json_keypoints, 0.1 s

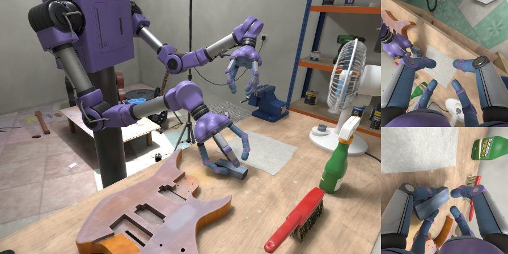R 738 -329 47, 69 -27 -67, 19 -83 53, 55, tips 0 -40 178, 34 0 176, 0 34 176, -39 3 177. L 690 24 178, 0 -54 -84, -70 60 -38, 64, tips 0 42 179, 42 0 179, 0 -42 179, -42 0 179. Camera 808 -1003 504, -28 85 -45, 95 32 2
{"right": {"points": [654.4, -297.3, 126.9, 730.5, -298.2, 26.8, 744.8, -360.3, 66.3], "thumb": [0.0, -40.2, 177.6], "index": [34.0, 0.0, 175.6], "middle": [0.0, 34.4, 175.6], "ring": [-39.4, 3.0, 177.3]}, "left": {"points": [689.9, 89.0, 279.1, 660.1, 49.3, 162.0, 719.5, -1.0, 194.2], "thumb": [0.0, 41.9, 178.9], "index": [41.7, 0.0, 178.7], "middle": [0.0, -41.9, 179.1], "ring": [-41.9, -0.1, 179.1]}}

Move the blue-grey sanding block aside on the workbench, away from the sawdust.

{"right": {"points": [654.4, -297.3, 127.1, 732.2, -305.6, 31.8, 743.1, -352.7, 61.7], "thumb": [0.0, -34.0, 175.7], "index": [30.7, 0.0, 174.7], "middle": [0.0, 31.0, 174.7], "ring": [-31.4, -1.8, 175.4]}, "left": {"points": [689.9, 89.0, 279.1, 660.1, 49.3, 162.0, 719.4, -1.0, 194.2], "thumb": [0.0, 42.0, 179.3], "index": [42.1, 0.0, 179.3], "middle": [0.0, -41.7, 179.3], "ring": [-41.7, 0.0, 179.3]}}
